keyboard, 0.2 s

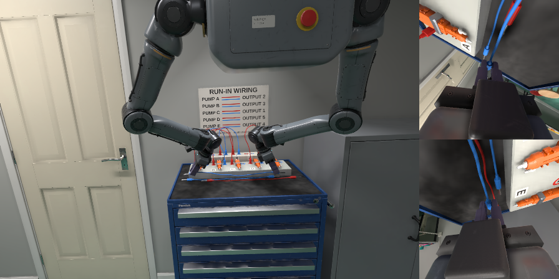R 308 405 981, 45 89 7, 10 -12 99, 14. L -102 399 991, -50 83 27, 8 35 -93, 12. Base. Camera 463, -1 23 97, 100 5 0

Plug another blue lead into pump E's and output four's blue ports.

R> d15 r13 w10 i8 e6 j8 x14 L> d14 r17 w12 i12 q2 l8 x12
